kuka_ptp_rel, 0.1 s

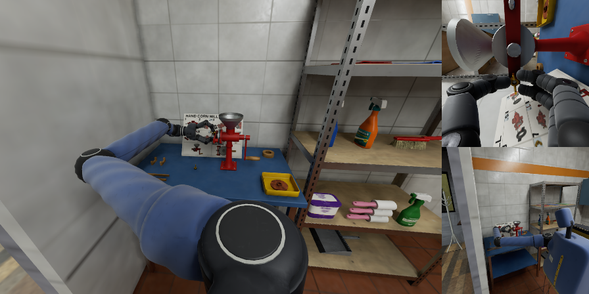R joints 85 17 88 75 36 75 130, 362 -989 198, -98 -19 -4, 6 -8 -100, 10, tips 0 -19 159, 15 11 160, -15 16 161. Torso joints 504. Base. Head -75 25. Camera 80 -96 552, 23 -87 -43, -97 -26 0

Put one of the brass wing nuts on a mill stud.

PTP_REL {A1 0.02, A2 -0.01, A3 0.32, A4 -0.20, A5 -0.14, A6 0.23, A7 0.17}
GRIP(26.3)
SET_thumb({thumb_x 0.0, thumb_y -6.8, thumb_z -0.1})
SET_index({index_x 0.0, index_y 10.0, index_z -0.1})
SET_middle({middle_x 0.0, middle_y 6.7, middle_z -0.1})
